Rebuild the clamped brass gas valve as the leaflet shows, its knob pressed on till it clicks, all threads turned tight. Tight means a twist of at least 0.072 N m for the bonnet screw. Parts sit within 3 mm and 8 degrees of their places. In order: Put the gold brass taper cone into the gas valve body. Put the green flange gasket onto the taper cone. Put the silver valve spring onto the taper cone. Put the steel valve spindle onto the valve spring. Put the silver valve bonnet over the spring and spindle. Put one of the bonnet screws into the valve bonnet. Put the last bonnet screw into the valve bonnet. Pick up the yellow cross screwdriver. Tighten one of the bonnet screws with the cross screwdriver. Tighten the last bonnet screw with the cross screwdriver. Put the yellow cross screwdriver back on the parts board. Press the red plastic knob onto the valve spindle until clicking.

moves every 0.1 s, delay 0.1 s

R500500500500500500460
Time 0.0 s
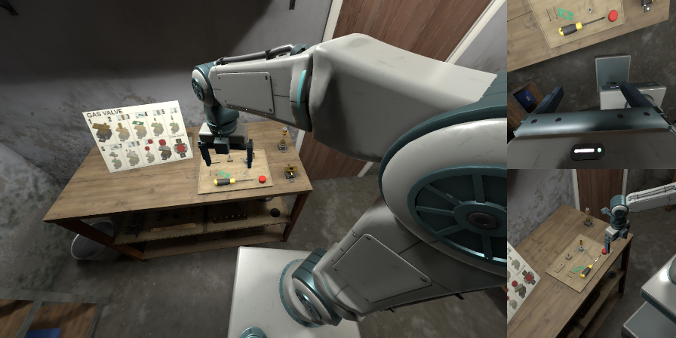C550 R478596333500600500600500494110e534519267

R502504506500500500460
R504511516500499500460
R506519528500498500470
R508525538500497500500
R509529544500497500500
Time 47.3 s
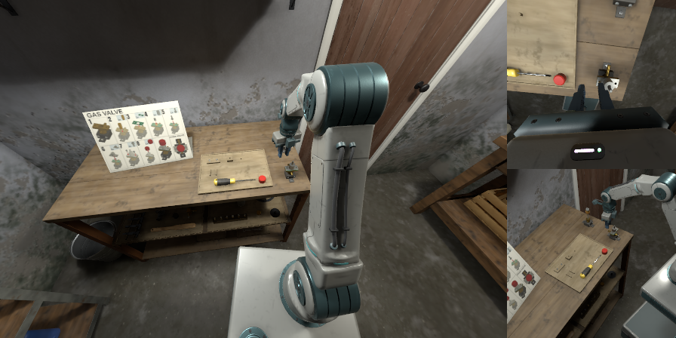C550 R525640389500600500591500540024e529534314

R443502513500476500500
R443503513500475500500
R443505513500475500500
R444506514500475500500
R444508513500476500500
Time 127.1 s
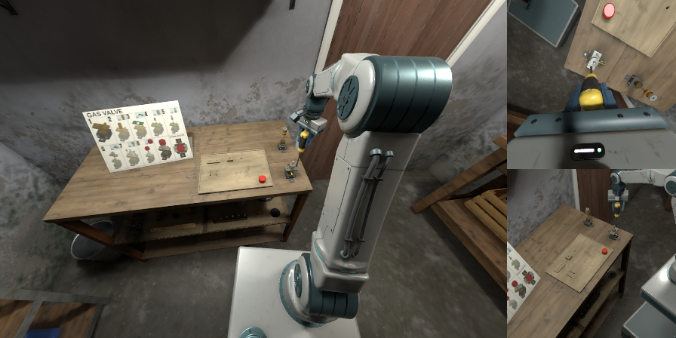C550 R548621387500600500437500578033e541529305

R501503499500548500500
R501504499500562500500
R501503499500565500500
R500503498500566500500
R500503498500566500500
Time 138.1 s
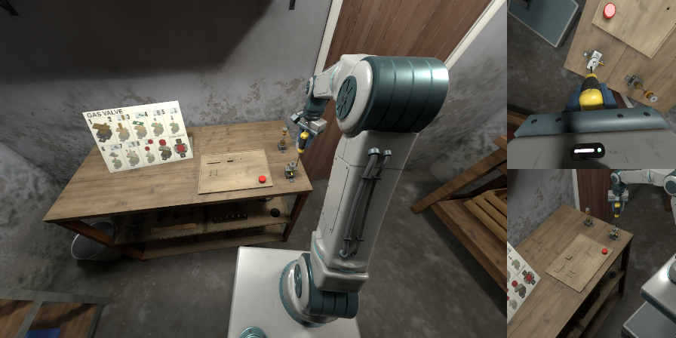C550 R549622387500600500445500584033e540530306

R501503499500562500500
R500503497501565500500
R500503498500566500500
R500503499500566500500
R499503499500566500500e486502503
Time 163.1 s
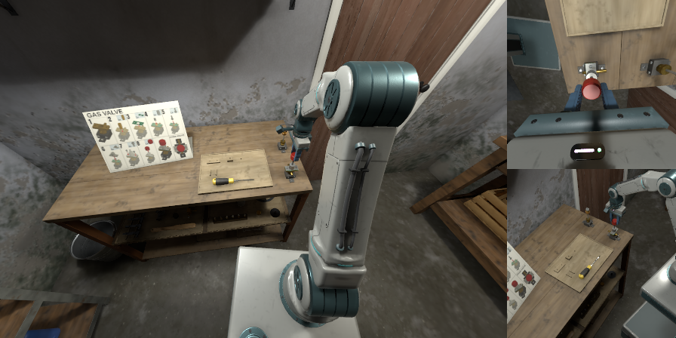C550 R543641385500600500487500599034e538533312

R500513500
R500510500
R500507500
R500503500
hold
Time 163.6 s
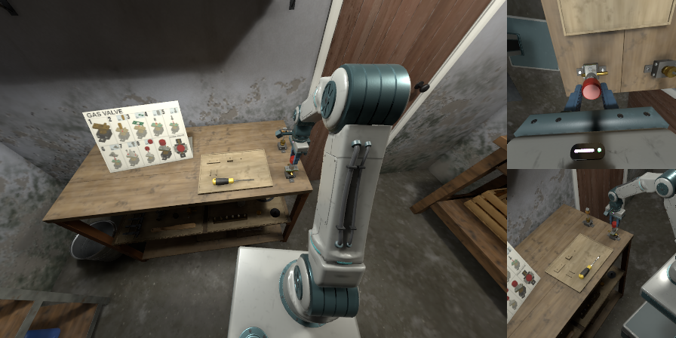C550 R542646385500600500487500599034e538534314

hold
R500501500
R500502500
R500505500
R500506500
R500507500
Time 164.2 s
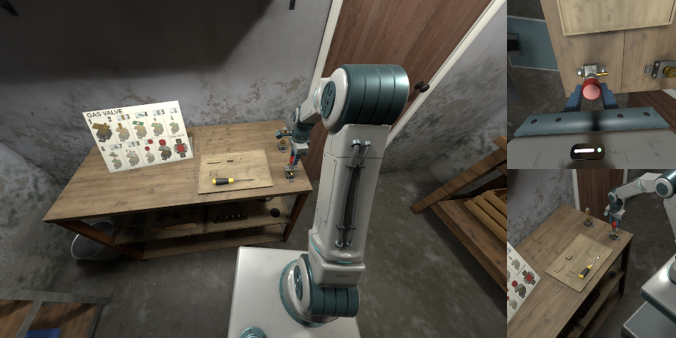C550 R542647385500600500487500599034e538535315

R500506500
R501507499
R501508499
R500509499
R500511500
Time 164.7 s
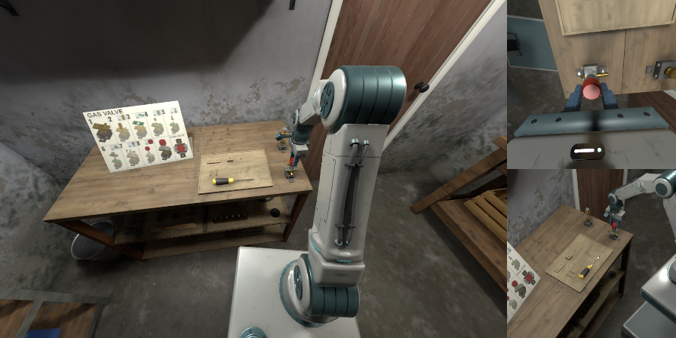C550 R543648385500600501487499599034e539535316

hold
hold
R500508500
R500505499
R500502499
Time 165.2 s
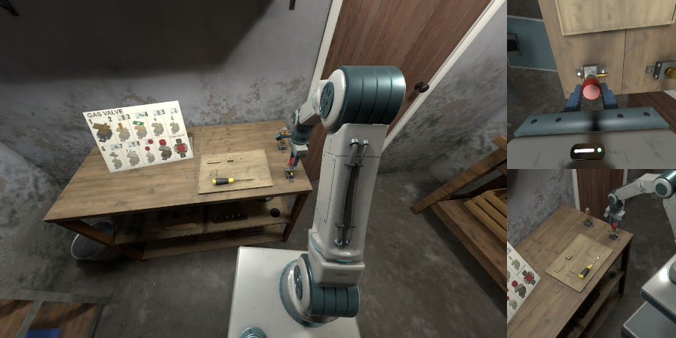C550 R543649385500600501487500599034e539535316

R500498499
R500496500
R500494500
hold
R500495500
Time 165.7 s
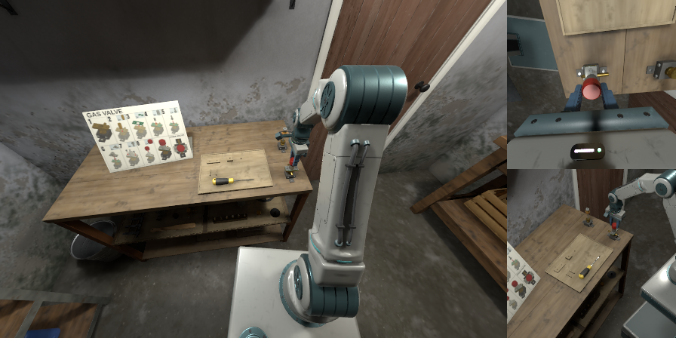C550 R542648385500600500487500599034e539535315

hold
hold
R500496500
R500497500
R500499500
R500500500500500500526
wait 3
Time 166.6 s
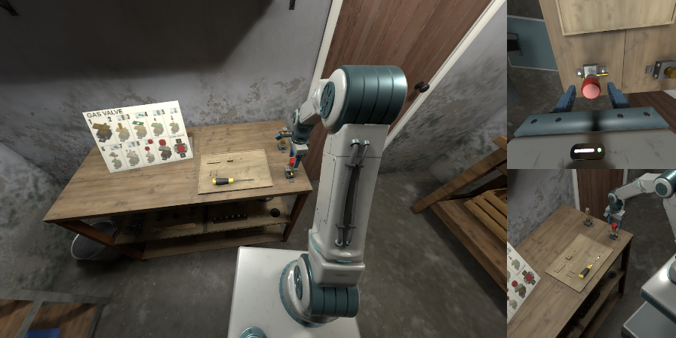C550 R543648385500600500487500599060e539535316

R500499499
R500488499
R500475498
R500462492
R499456483
R498456472
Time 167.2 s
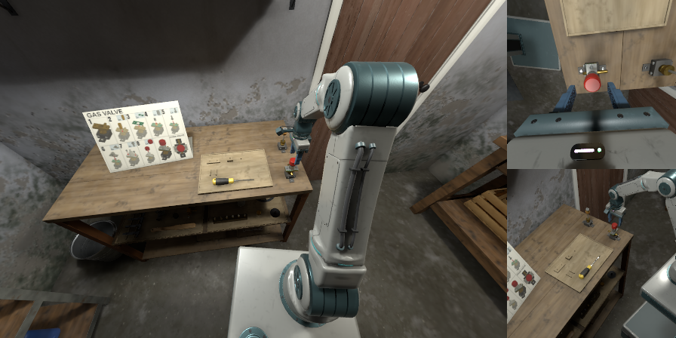C550 R543637383500600500487500599060e538530307

R498461464
R498470465
R499478472
R499488484
hold
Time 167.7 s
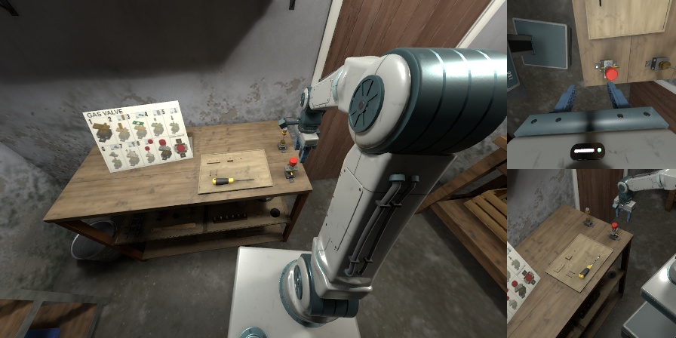C550 R542621368500600501487500599060e538523289

hold
hold
R500500500
hold
hold
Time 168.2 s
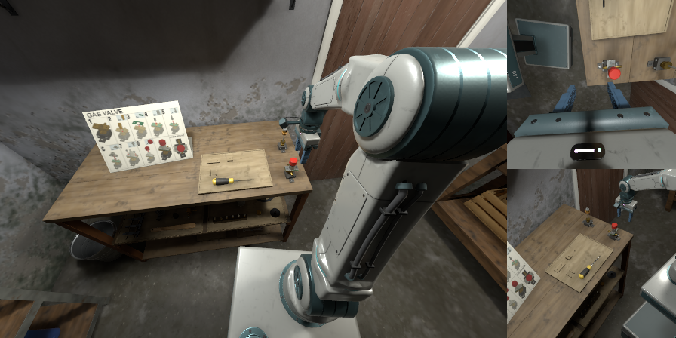C550 R542621367500600500487500599060e538523289

hold
hold
hold
hold
hold
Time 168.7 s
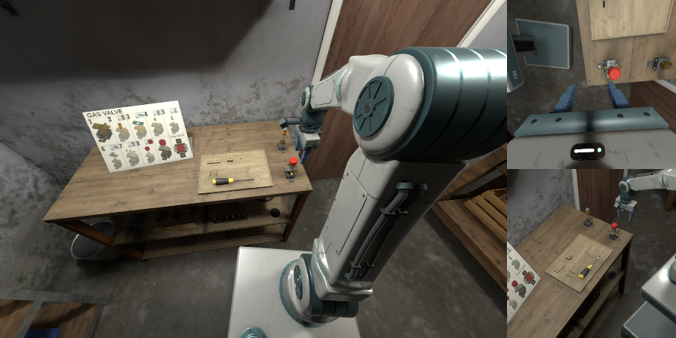C550 R542621367500600500487500599060e538523289

done
